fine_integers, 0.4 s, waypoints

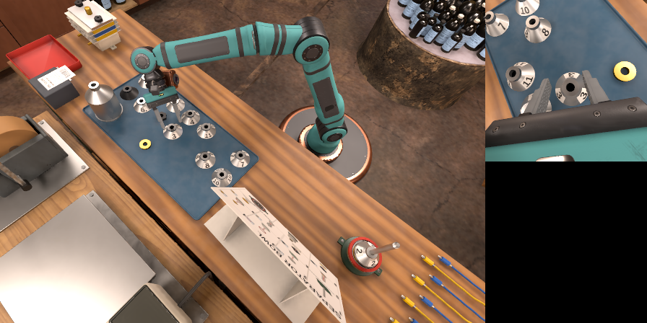R 825 -218 69, 4 65 -76, 100 -6 0, 54. Base. Camera 961 377 874, -31 -35 -88, -84 53 8
82491,-21848,6936,-18704,-17634,-6921,5447,0,0,0

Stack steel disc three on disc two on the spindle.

82742,-22165,4332,-18775,-17674,-6832,5447,-3,-14,0
